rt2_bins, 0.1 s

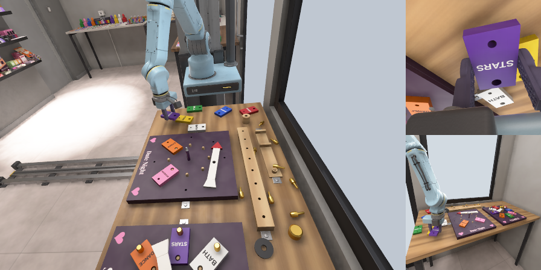R 466 -161 31, 0 1 -100, -89 46 0, 43. Base. Camera 1169 35 471, -78 -6 -62, 1 99 -10

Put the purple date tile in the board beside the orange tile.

0 146 139 130 128 128 94 119 128 128 128
